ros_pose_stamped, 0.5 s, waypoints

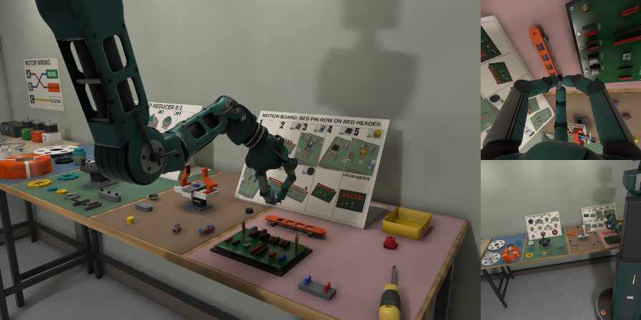R 530 98 108, 31 7 -95, -78 58 -22, 10, tips 0 -13 152, 11 6 152, -12 7 152. Base. Camera -70 -545 414, 59 77 -24, 79 -61 -2
pose: {position: {x: 0.5299, y: 0.0975, z: 0.1075}, orientation: {x: -0.456, y: 0.875, z: -0.044, w: 0.157}}
gripper: {position: 0.0096}
thumb: {thumb_x: 0.0000, thumb_y: -0.0133, thumb_z: 0.1522}
index: {index_x: 0.0106, index_y: 0.0061, index_z: 0.1524}
middle: {middle_x: -0.0118, middle_y: 0.0068, middle_z: 0.1520}
base: {forward: 0.0000, left: 0.0000, turn_left: 0.000}

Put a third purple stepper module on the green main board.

pose: {position: {x: 0.4952, y: 0.0668, z: 0.0933}, orientation: {x: -0.194, y: 0.979, z: 0.000, w: 0.060}}
gripper: {position: 0.0000}
thumb: {thumb_x: 0.0000, thumb_y: -0.0045, thumb_z: 0.1481}
index: {index_x: 0.0006, index_y: -0.0009, index_z: 0.1464}
middle: {middle_x: -0.0017, middle_y: -0.0002, middle_z: 0.1454}
base: {forward: 0.0000, left: 0.0000, turn_left: -0.001}
